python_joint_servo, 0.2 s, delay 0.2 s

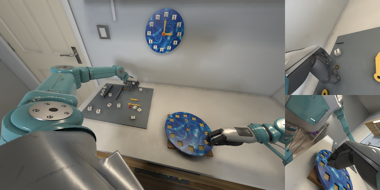R joints 79 16 -72 58 128 -87 -90, 486 -13 80, -24 33 -91, -53 74 41, 0, tips 15 41 124, 21 51 126, 4 49 125. L joints 65 79 -70 74 96 -37 -12, 528 568 21, 0 0 -100, -100 3 0, 16, tips 17 -25 106, 17 -69 108, 6 -44 74. Torso joints 240. Base. Head 47 41. Camera 154 62 502, 52 55 -66, 73 -68 0
right.servo_j([1.379, 0.285, -1.257, 1.006, 2.227, -1.512, -1.578])
right.gripper.move(0.000)
right.move_thumb(0.015, 0.041, 0.124)
right.move_index(0.021, 0.051, 0.126)
right.move_middle(0.004, 0.049, 0.125)
left.servo_j([1.138, 1.375, -1.225, 1.288, 1.669, -0.648, -0.216])
left.gripper.move(0.016)
left.move_thumb(0.017, -0.025, 0.106)
left.move_index(0.017, -0.069, 0.108)
left.move_middle(0.006, -0.044, 0.074)
torso.move(0.240)
base.move(0.000, 0.000, 0.000)
head.move(0.819, 0.715)

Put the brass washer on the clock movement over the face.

right.move_thumb(0.015, 0.044, 0.123)
right.move_index(0.021, 0.048, 0.125)
right.move_middle(0.004, 0.049, 0.124)
left.servo_j([1.101, 1.352, -1.233, 1.262, 1.683, -0.604, -0.236])
left.gripper.move(0.010)
left.move_thumb(0.017, -0.028, 0.106)
left.move_index(0.017, -0.061, 0.108)
